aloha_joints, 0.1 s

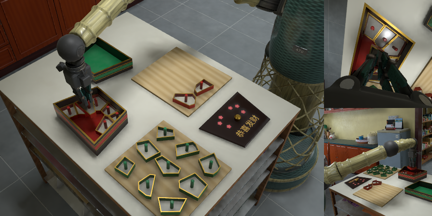R joints 115 44 51 58 -63 -83 103, 914 -538 140, -2 1 -100, -99 11 2, 11. Torso joints 568. Base. Camera 1444 212 1049, -54 -40 -74, -60 80 0
[2.007, 0.763, 0.882, 1.015, -1.096, -1.448, 1.790, 0.10, 0.568, 0.000, 0.000, 0.000]

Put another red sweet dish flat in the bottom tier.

[1.954, 0.700, 0.880, 0.873, -1.064, -1.453, 1.758, 0.00, 0.568, 0.000, 0.000, 0.000]
